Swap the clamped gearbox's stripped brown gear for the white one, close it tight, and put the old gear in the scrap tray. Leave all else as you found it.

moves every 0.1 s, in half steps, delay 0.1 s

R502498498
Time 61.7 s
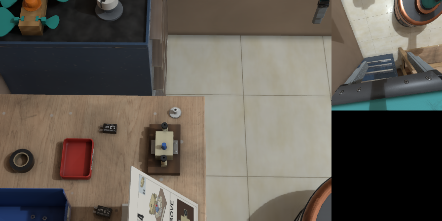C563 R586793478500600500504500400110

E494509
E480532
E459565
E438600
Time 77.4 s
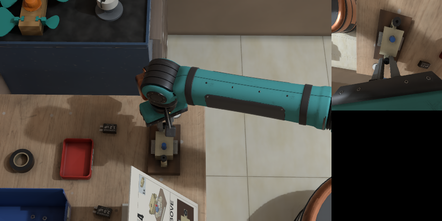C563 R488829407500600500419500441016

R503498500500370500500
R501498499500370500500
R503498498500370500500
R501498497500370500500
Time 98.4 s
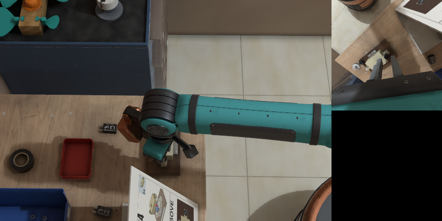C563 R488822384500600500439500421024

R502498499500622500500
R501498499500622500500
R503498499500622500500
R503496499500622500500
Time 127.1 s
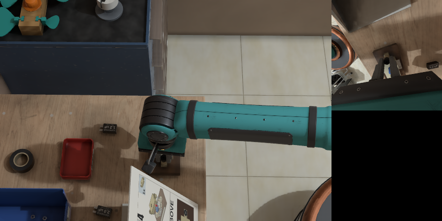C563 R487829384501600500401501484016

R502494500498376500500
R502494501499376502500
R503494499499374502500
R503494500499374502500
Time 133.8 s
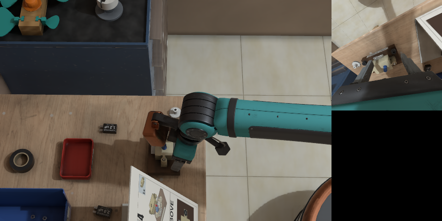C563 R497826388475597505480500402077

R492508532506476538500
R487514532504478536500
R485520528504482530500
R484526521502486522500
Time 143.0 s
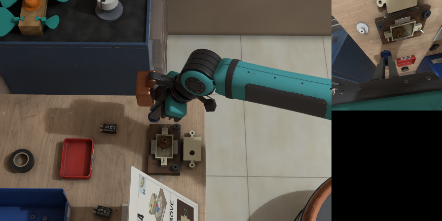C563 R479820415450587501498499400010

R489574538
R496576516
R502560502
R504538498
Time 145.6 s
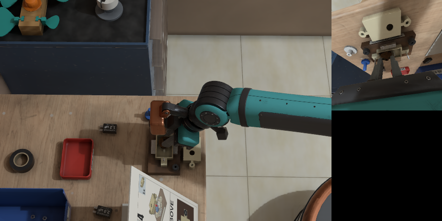C563 R488833398449586502498500400021

hold
R502498498
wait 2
R502498500500500500479
hold
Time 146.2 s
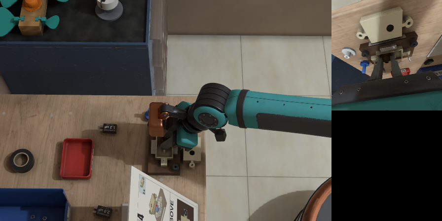C563 R487834398449586501498500400021

hold
hold
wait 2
R502486498
R502474498
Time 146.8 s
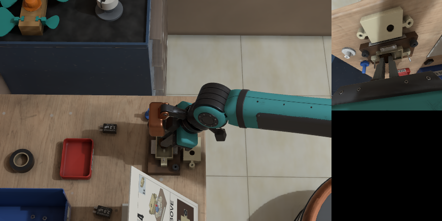C563 R487833398450586501498500400011

R500460498
R496452498
R476442495
R452438489500502500500
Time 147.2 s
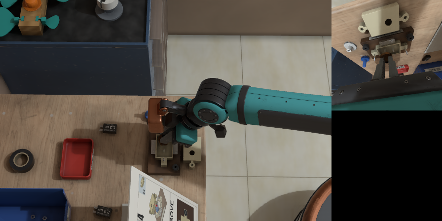C563 R486825398450586501498500400011

R422450484500504502500
R401468480500506502500
R391484477500508502500
R387492477500506502500
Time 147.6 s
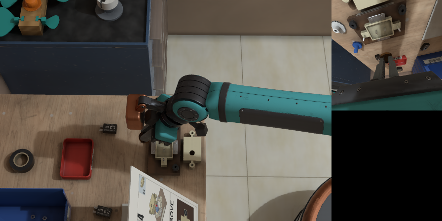C563 R470819395450586503495500400011

R389496476500506502500
R388500477500506504500
R390508478500508504500
R392518481500508504500
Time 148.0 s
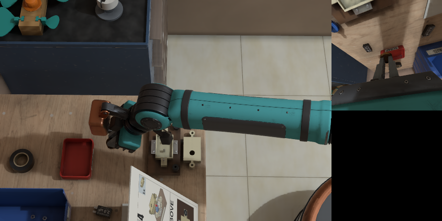C563 R447820391449586505490500401011

R400528484500506502500
R412534488500504502500
R434532490500504502500
R457522493
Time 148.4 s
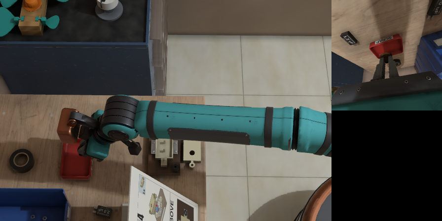C563 R432826389449586507487500401011

R479510497
hold
hold
hold
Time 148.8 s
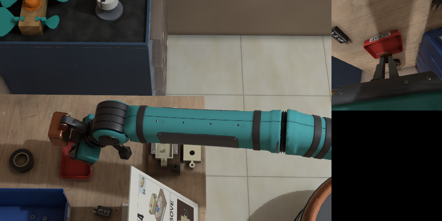C563 R430827388448585507486500401011

R500514500
R500530500
R498548500
R496552499
R498544498
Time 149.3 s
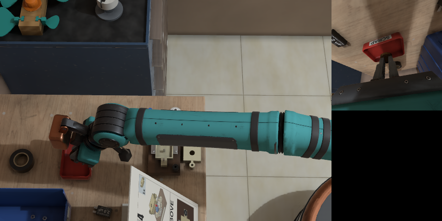C563 R429833389448585507486500401011

R498528498
R502510500
hold
hold
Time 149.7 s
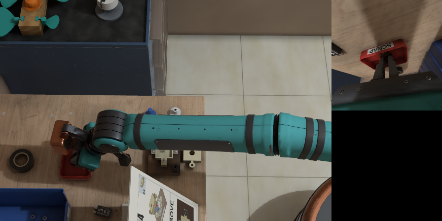C563 R429838389448585507486500401011

hold
R502500500500500500511
hold
hold
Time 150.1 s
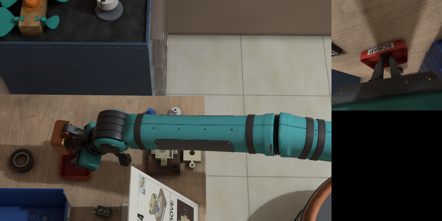C563 R429839389448585507486500401022

R502496498
R502494498
R502484498
R504472499
R506458501
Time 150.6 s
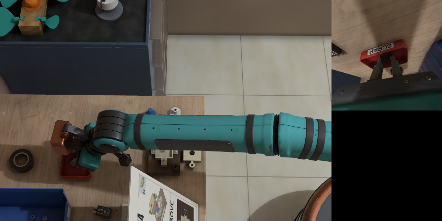C563 R429837389448585507486500401022

R512448502
R530436510500504500500
R551426521500506500500
R575428532500508500500
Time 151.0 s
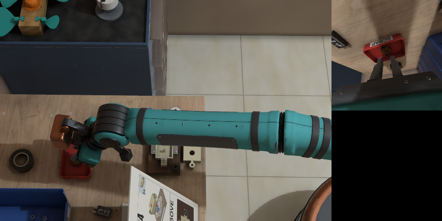C563 R432829390448585508485500401022

R589436539500510500500
R598454540500510498500
R604468544500510498500
R607480546500510498500
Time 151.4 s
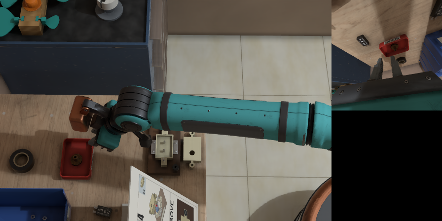C563 R448818397449585510479500402022

R611488548500510500500
R612494548502512500500
R611500547501510498500
R610504547501510498500
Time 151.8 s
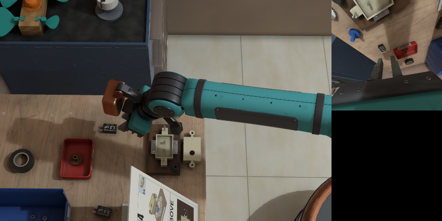C563 R467817405450585514473500404022

R607512548499510498500
R604524548499512498500
R597538549499512498500
R582552544501510497500
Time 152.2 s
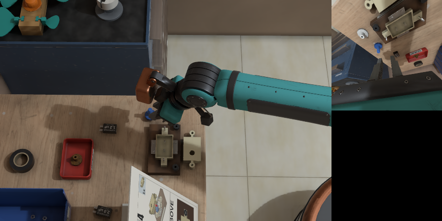C563 R488821415452586517466499406022

R568560541501510497500
R547554529
R532538522500506500500
R519518510
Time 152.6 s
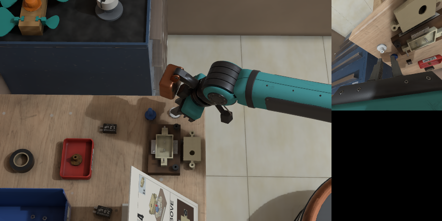C563 R497831422453586519462500408022

hold
hold
hold
R496508500
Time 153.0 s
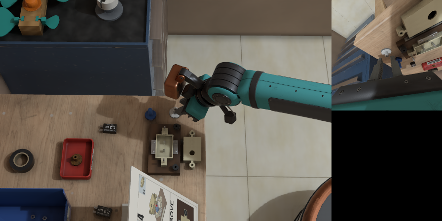C563 R498832422453586520461500408022

R493518503
R487528505
R485530506
R486526504
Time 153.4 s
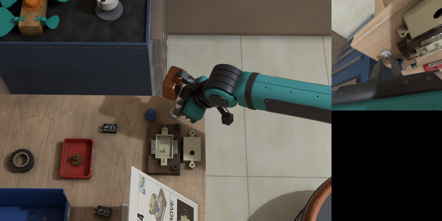C563 R496836423453586520461500408022

R490520502
R496510502
R500502500
hold
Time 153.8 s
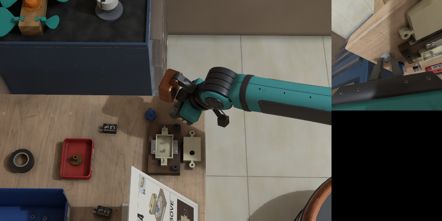C563 R495840424453586520461500408022

hold
R502496499500500500478
hold
hold
R501498497
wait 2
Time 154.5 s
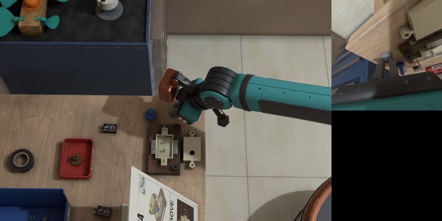C563 R495840424453586519461500408011

hold
hold
R502486499
R502474499
R501460497500498500500
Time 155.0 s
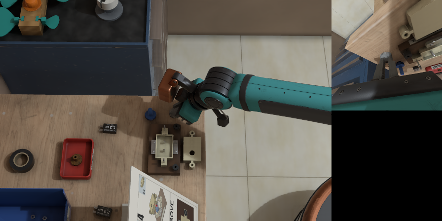C563 R494838424453586519461500408010

R503450497500496500500
R501430493500490500500
R500414485500484500500
R496416457500476500500
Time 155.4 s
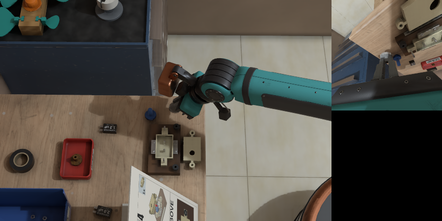C563 R495827423453586517466500406010

R491432427500472500500
R485462402500470500500
R484488393500470500500
R477522407500470500500
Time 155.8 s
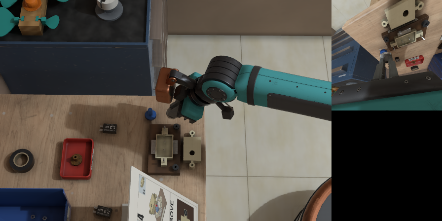C563 R492819408451586509483501401010

R476542429498474500500
R477550459498480500500
R482540479498486500500
R492522492
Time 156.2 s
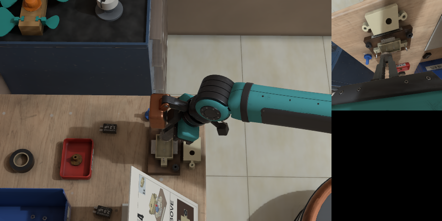C563 R488826399450587502497500400010

hold
hold
hold
R502500498
R502502498
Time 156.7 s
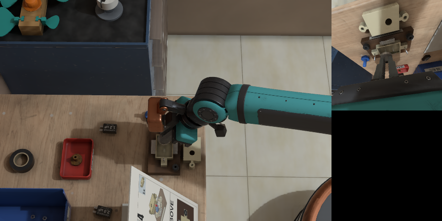C563 R487828398450587501498500400010

R502506498
R502508500
R502510500500500502500
R502510500
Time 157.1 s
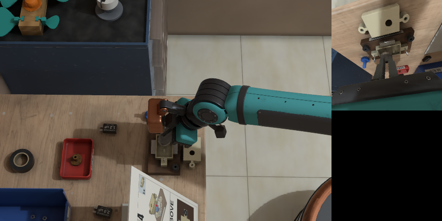C563 R487830398450586501498500400010

R504508498
R502508498
R502508498
R502510500
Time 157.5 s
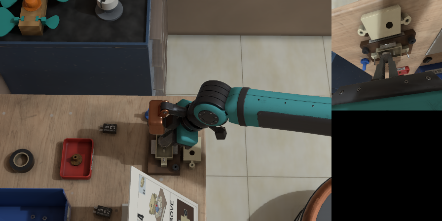C563 R487832398449586501498500400010

R502510500
R502510500
R502508498
R502504498
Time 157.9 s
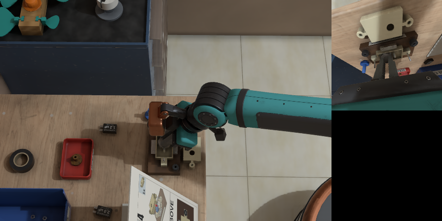C563 R487834398449586501498500400010

hold
hold
R502498498
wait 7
R502498500500500500512
hold
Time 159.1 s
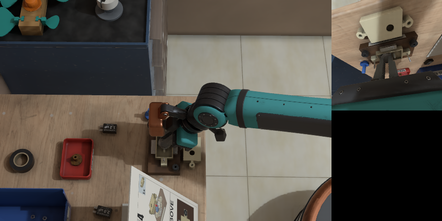C563 R487834398449586501498500400012

hold
R502496498
R502494498
R506482498
R510466500
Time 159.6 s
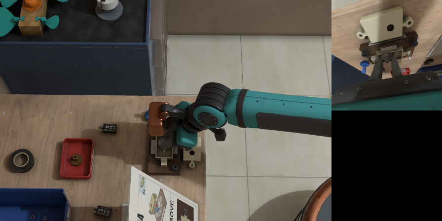C563 R487833398450586501498500400022

R510448514
R505440532
R489456562
R474478583
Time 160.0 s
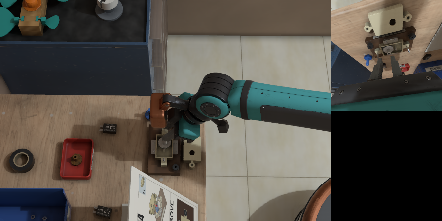C563 R487824405449586501498500400022

R468506591
R470516583
R483522560
R491518538
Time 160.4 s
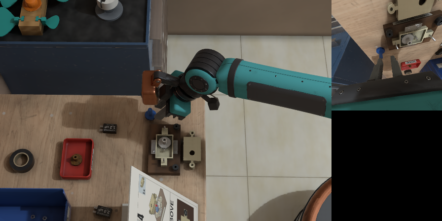C563 R482827419450586501498499400022

R498512516
R500504504502500500500
R502498500
hold
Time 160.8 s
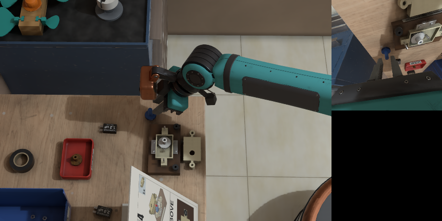C563 R482828421450586501498500400022

hold
R496506498
R490518498
R484528498
R482532498
